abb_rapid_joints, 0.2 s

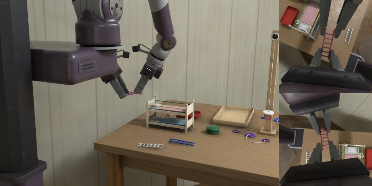R joints 5 32 52 70 -130 -40 -153, 458 -112 191, 1 49 -87, 97 21 13, 27. L joints -22 31 56 74 -76 -19 -158, 447 -46 167, 23 -43 -87, -96 -22 -14, 28. Torso joints 877. Base. Camera -737 -705 480, 87 43 -22, 44 -90 0
T_ROB_R: MoveAbsJ [4.7,32.3,52.2,69.7,-129.6,-39.7,-152.6], vmax, fine, tool0;
T_ROB_R: g_MoveTo 27.2;
T_ROB_L: MoveAbsJ [-22.5,31.0,56.3,74.1,-75.6,-18.8,-157.9], vmax, fine, tool0;
T_ROB_L: g_MoveTo 27.6;
Set_torso [876.7];
Set_base [0.0,0.0,0.0];

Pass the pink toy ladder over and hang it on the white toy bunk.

T_ROB_R: MoveAbsJ [4.7,32.3,52.1,69.7,-129.6,-39.8,-152.6], vmax, fine, tool0;
T_ROB_R: g_MoveTo 48.2;
T_ROB_L: MoveAbsJ [-22.5,31.0,56.4,74.0,-75.6,-18.8,-158.0], vmax, fine, tool0;
T_ROB_L: g_MoveTo 24.7;
